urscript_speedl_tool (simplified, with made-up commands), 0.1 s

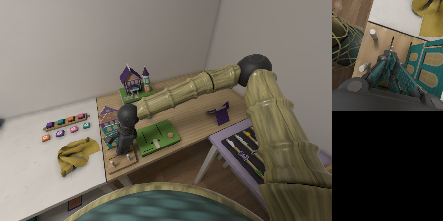R -212 566 295, -31 94 -14, -43 0 90, 2. Base. Head 5 45. Camera 619, 0 70 71, 100 0 0

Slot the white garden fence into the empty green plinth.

speedl(in_tool([0.009, 0.000, -0.028, 0.00, 0.00, 0.00]), a=5)
rq_move(255)
set_base([0.000, 0.000, 0.00])
set_head([0.00, 0.00])
